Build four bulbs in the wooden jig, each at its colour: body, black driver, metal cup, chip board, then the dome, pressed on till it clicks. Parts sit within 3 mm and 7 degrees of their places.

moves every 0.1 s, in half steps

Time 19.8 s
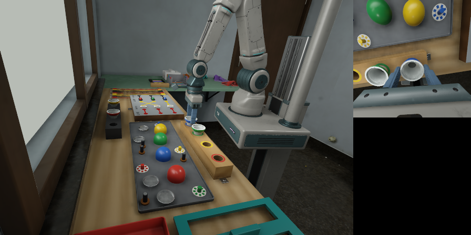C522 R520587444500600500481500598057e557449455

hold
hold
hold
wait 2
R500480500
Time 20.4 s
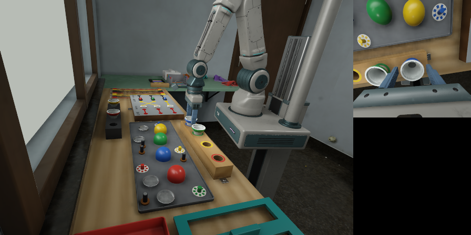C522 R520587444500600500481500598070e557449455

R494460502
R467450513
R436454527
R409466537
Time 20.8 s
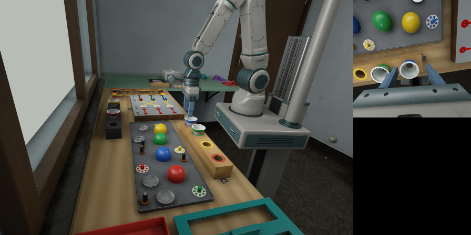C522 R513578446500600500481500598070e562447458

R400476541
R394484543
R392488544
R393490546
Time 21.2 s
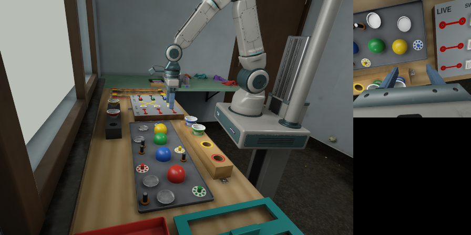C522 R492574455500600500481500598070e551451461

R393492546
R392494544
R392496544
R392498544
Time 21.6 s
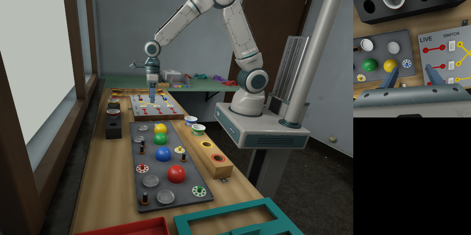C522 R469572465500600500481500598070e537458464

R392500544
R394502543
R394502543
R392504544
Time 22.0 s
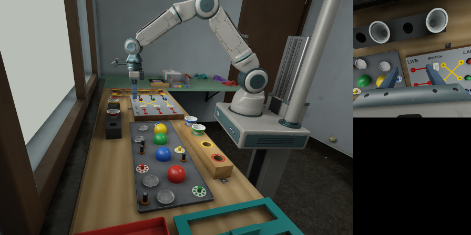C522 R447572474500600500481500598070e523470468

R392508544
R394514543
R402516540
R425520532
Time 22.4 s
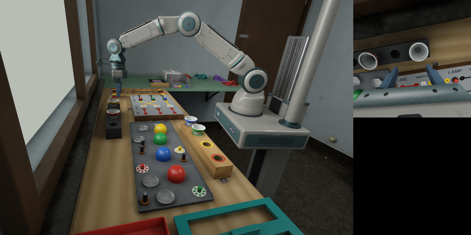C522 R425575484501600500481500598070e508489473

R450522519
R477512509
R492504503
hold
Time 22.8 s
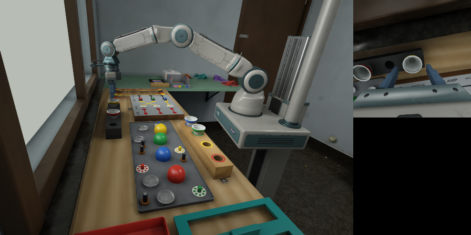C522 R419578486500600500481500598070e503498475

hold
R500522500
R500542500
R498548501
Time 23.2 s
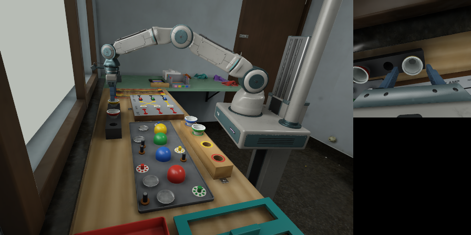C522 R419582486500600500481500598070e503500475

R500536500
R500518500
hold
hold
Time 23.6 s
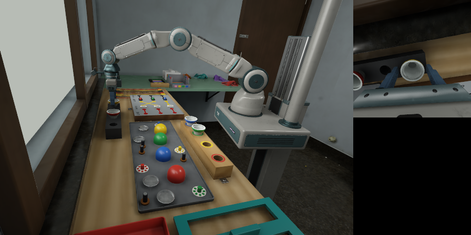C522 R419587486500600500481500598070e502502475

R501500502500500500482
hold
hold
hold
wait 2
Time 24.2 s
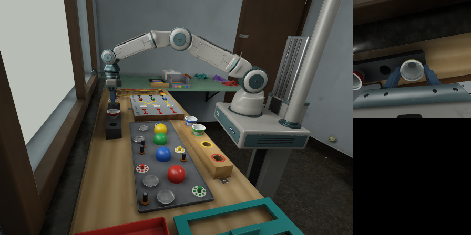C522 R419587487500600500481500598057e502502475

R500482500
R500460500
R500434500
R504422495
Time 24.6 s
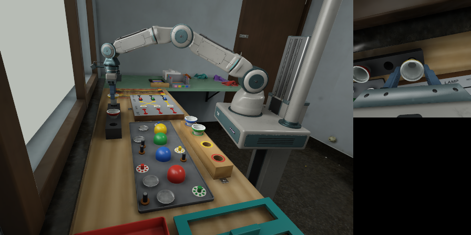C522 R419577486500600500481500598057e503498475

R532430476
R562448453
R584466438
R589480435
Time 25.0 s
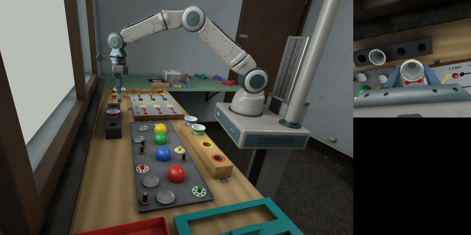C522 R432568477499600500481499598057e513481470

R590488434
R592490433
R591494431
R589496432
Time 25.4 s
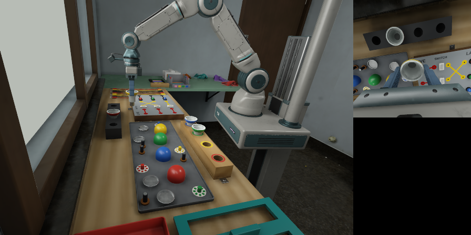C522 R451566462499600500481500598057e527466463

R589496435
R590496434
R590498434
R590500434
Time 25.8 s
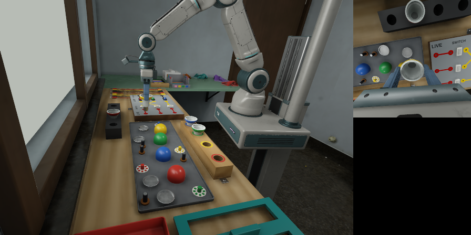C522 R470566448499600500481500598057e539457458

R589500435
R590500434
R589502432
R589504432
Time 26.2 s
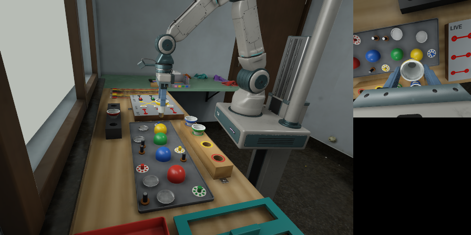C522 R488566434499600500481500598057e551451454

R588504433
R590504434
R590506434
R589508435
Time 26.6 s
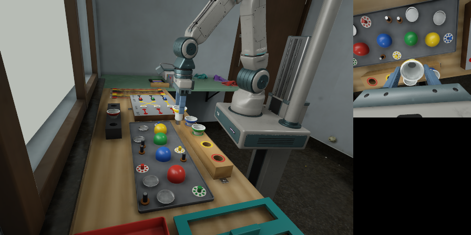C522 R507567420500600500481499598057e561448452

R588508433
R588510433
R587514436
R580518440
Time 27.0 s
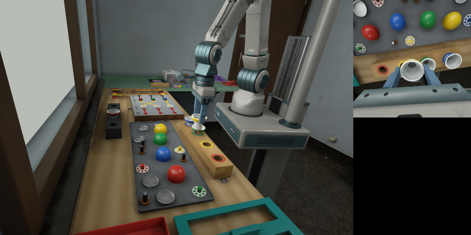C522 R526570406500600500481500598057e568447448

R562522456
R540522470
R520514486
hold
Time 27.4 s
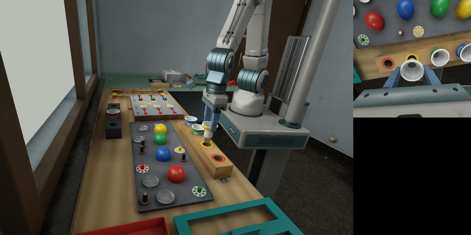C522 R533574400500600500481500598057e568447445

hold
hold
R500520500
R500540500
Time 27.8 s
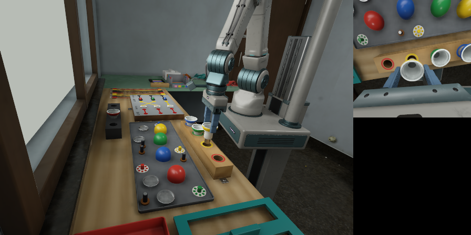C522 R533576401500600500481500598057e567448444

R500550500
R500544500
R500538500
R500532500
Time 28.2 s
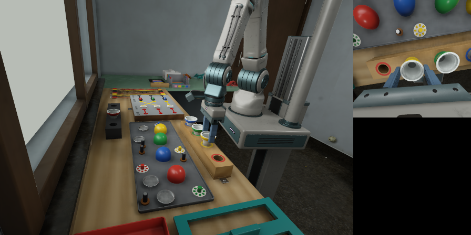C522 R533585400500600500481500598057e561451438

R500520500
hold
hold
hold
R500500500500500500513
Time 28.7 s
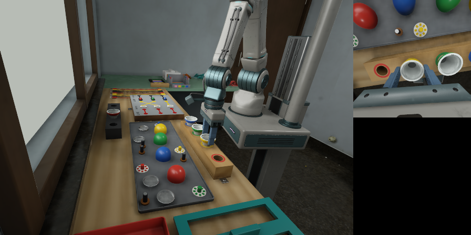C522 R533587400500600500481500598057e560452436

hold
hold
hold
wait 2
R500480500
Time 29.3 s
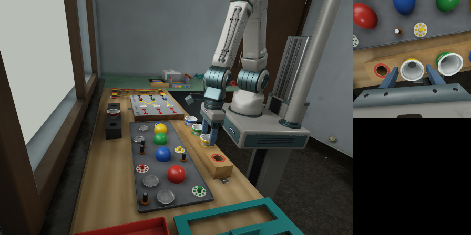C522 R533587400500600500481500598070e560453436

R495460503
R471452515
R443456527
R418466536
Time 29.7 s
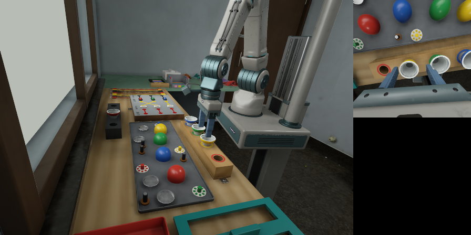C522 R527578403500600500481500598070e562450443

R408474543
R402482545
R401486546
R402490545
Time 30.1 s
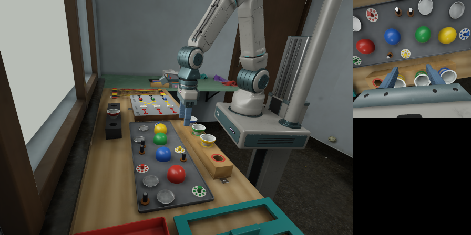C522 R507574412500600500481500598070e556451447

R402492545
R402494545
R401496546
R401496546
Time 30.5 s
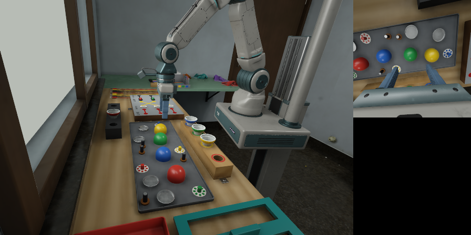C522 R487572422500600500481500598070e546455449

R401498546
R402498545
R402500545
R401502543
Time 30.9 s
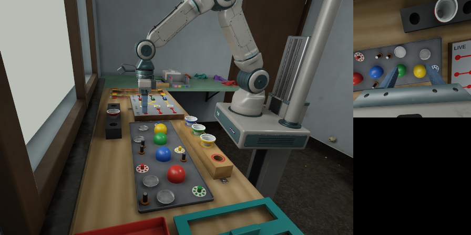C522 R466572431500600500481500598070e534462452

R399504544
R401506546
R402508545
R406512543
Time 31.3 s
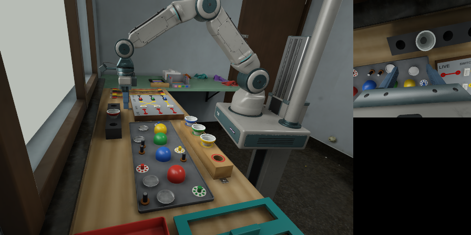C522 R445573441500600500481500598070e521473455

R413516540
R434520531
R457520519
R481512508
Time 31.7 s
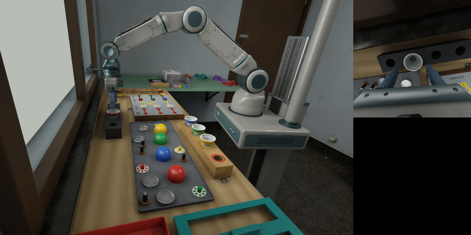C522 R431577448500600500481500598070e511484458

R494504502
hold
R500500500
R500504500
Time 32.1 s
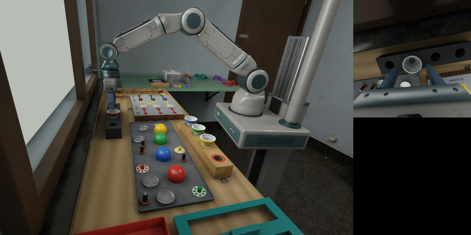C522 R430577448500600500481500598070e511485458

R503522501
R503544501
R502548499
R500538500
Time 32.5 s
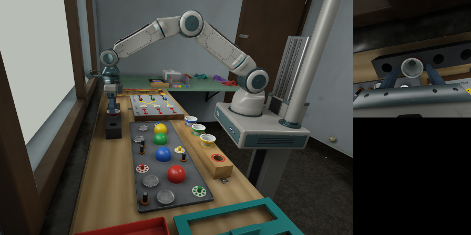C522 R430585448500600500481500598070e509488458

R500518500
hold
hold
R500500500500500500482
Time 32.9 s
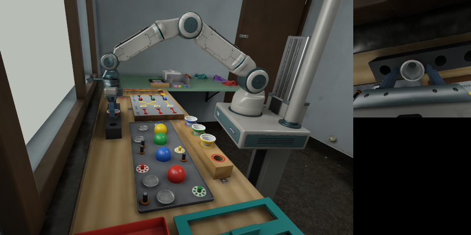C522 R430587448500600500481500598070e508489458

R500500500
hold
hold
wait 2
R500482500
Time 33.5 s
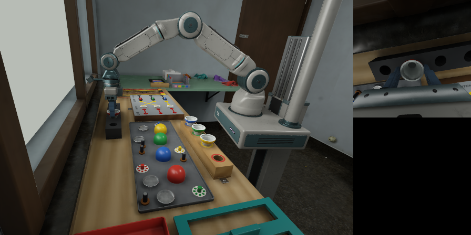C522 R430587448500600500481500598057e508489458

R500460500
R500434500
R505422497
R533430480
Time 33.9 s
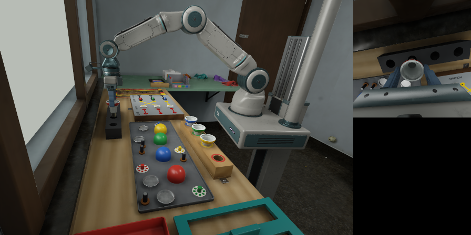C522 R431573447500600500481500598057e512484458

R565448461
R585466444
R593480441
R593488441
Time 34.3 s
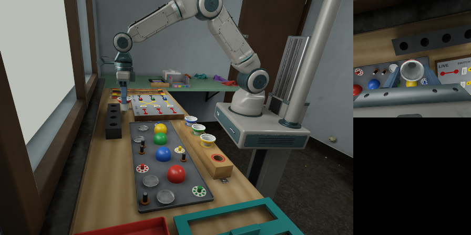C522 R449567436499600500481500598057e524470454

R594490443
R593494441
R593496441
R593498441
